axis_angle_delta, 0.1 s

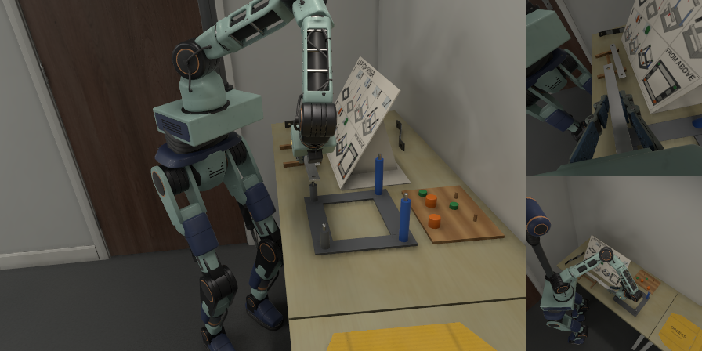R 376 74 111, -60 49 -64, 63 77 0, 25. Base. Camera 1054 -613 566, -70 55 -46, 66 75 -11

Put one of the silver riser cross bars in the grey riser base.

position: 4.5 -2.5 0.6; rotation: 0.25 -0.41 -0.87 1.2; gripper: 0.1
base: 0.0 0.0 0.0
